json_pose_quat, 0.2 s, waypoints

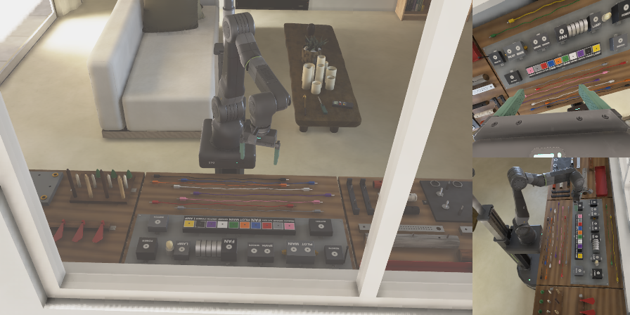R 508 129 378, 0 0 -100, -24 -97 0, 110. Base. Camera 1808 70 1422, -78 -1 -63, -2 100 0
{"arm": {"position": [0.508, 0.129, 0.378], "rotation": [0.000, 0.992, -0.122, -0.001], "gripper": 0.110}, "base": [0.000, 0.000, 0.000]}

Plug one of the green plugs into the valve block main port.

{"arm": {"position": [0.507, 0.130, 0.378], "rotation": [0.000, 0.992, -0.122, 0.000]}, "base": [0.027, -0.008, -0.022]}
